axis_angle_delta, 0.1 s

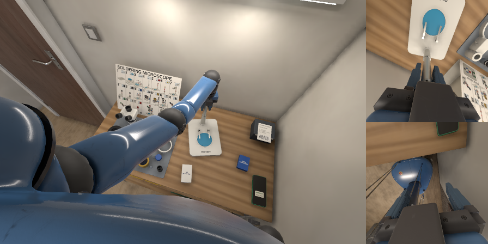R 136 -222 147, 5 0 -100, 0 -100 0, 94. L 658 63 183, 0 0 -100, -36 93 0, 31. Base. Camera 95 20 941, 49 15 -86, 30 -95 0

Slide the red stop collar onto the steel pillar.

right position: 0.0 0.0 0.0
left position: 0.0 0.0 0.7
base: 0.0 0.0 0.0
